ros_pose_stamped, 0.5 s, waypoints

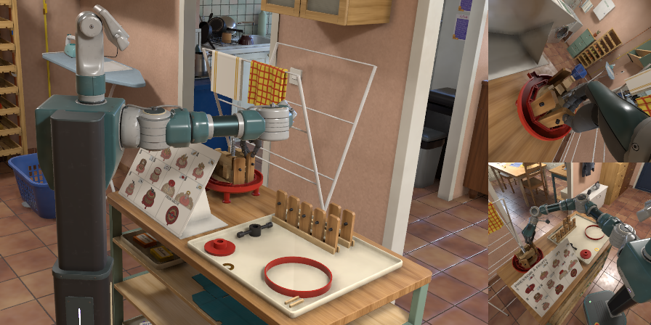R 564 -451 179, 20 3 -98, 55 83 14, 7, tips 14 36 124, 23 58 125, 6 58 125, -10 43 56, -22 42 51. Base. Camera -1501 -371 903, 94 -3 -35, -1 -100 5
pose: {position: {x: 0.5637, y: -0.4512, z: 0.1787}, orientation: {x: 0.292, y: 0.951, z: 0.047, w: 0.093}}
gripper: {position: 0.0067}
thumb: {thumb_x: 0.0142, thumb_y: 0.0364, thumb_z: 0.1239}
index: {index_x: 0.0232, index_y: 0.0583, index_z: 0.1255}
middle: {middle_x: 0.0060, middle_y: 0.0579, middle_z: 0.1248}
ring: {ring_x: -0.0101, ring_y: 0.0433, ring_z: 0.0557}
little: {little_x: -0.0218, little_y: 0.0418, little_z: 0.0505}
base: {forward: 0.0000, left: 0.0000, turn_left: 0.000}

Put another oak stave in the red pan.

pose: {position: {x: 0.5639, y: -0.4506, z: 0.1669}, orientation: {x: 0.291, y: 0.951, z: 0.047, w: 0.094}}
gripper: {position: 0.0000}
thumb: {thumb_x: 0.0157, thumb_y: 0.0535, thumb_z: 0.1179}
index: {index_x: 0.0219, index_y: 0.0504, index_z: 0.1224}
middle: {middle_x: 0.0057, middle_y: 0.0503, middle_z: 0.1215}
ring: {ring_x: -0.0102, ring_y: 0.0436, ring_z: 0.0555}
little: {little_x: -0.0213, little_y: 0.0413, little_z: 0.0514}
